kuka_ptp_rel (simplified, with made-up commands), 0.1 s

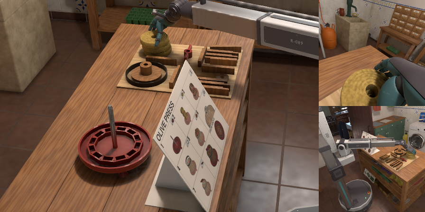R joints 30 83 289 -6 -40 45, 846 -439 87, 36 18 -91, 44 -90 0, 93, tips 16 -24 116, 22 113 114, 4 115 118, -12 114 115, -28 107 95. Torso joints 712. Base. Camera 239 1442 1137, 25 -77 -58, -96 -27 -5

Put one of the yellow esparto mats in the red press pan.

SET_index({index_x -0.3, index_y -2.5, index_z 1.5})
SET_middle({middle_x 0.0, middle_y -2.5, middle_z 1.6})
SET_ring({ring_x 0.0, ring_y -2.5, ring_z 1.6})
